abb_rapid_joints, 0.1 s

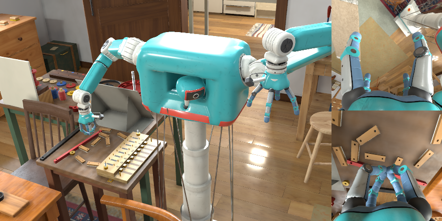R joints -55 58 11 107 63 -57 25, 47 -580 89, -2 3 -100, 82 -58 -3, 3, tips 0 -9 119, 6 0 119, 0 7 120, -6 0 119. L joints 14 123 14 123 -48 94 -51, 269 379 559, 0 0 -100, 1 -100 0, 126, tips 0 73 123, 73 0 123, 0 -73 123, -73 0 123. Torso joints 632. Base. Camera 1318 573 1162, -76 -41 -50, -45 89 -6
T_ROB_R: MoveAbsJ [-55.3,57.8,11.4,106.6,62.8,-56.7,25.1], vmax, fine, tool0;
T_ROB_R: g_MoveTo 3.4;
T_ROB_R: Set_thumb [0.0,-9.4,119.4];
T_ROB_R: Set_index [6.0,0.0,119.3];
T_ROB_R: Set_middle [0.0,7.4,119.7];
T_ROB_R: Set_ring [-5.8,0.0,119.0];
T_ROB_L: MoveAbsJ [13.6,122.7,14.2,122.8,-47.9,93.5,-51.0], vmax, fine, tool0;
T_ROB_L: g_MoveTo 126.1;
T_ROB_L: Set_thumb [0.0,72.7,123.1];
T_ROB_L: Set_index [72.8,0.0,123.1];
T_ROB_L: Set_middle [0.0,-72.8,123.1];
T_ROB_L: Set_ring [-72.8,0.0,123.1];
Set_torso [632.2];
Set_base [0.0,0.0,0.0];

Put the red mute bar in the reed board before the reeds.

T_ROB_R: MoveAbsJ [-53.9,55.1,14.5,98.6,65.8,-56.7,31.0], vmax, fine, tool0;
T_ROB_R: g_MoveTo 7.1;
T_ROB_R: Set_thumb [0.0,-14.4,123.5];
T_ROB_R: Set_index [14.0,0.0,123.3];
T_ROB_R: Set_middle [0.0,14.4,123.7];
T_ROB_R: Set_ring [-13.8,0.0,123.0];
T_ROB_L: MoveAbsJ [13.4,122.8,14.2,122.7,-47.8,93.4,-51.1], vmax, fine, tool0;
Set_base [0.1,0.0,0.0];
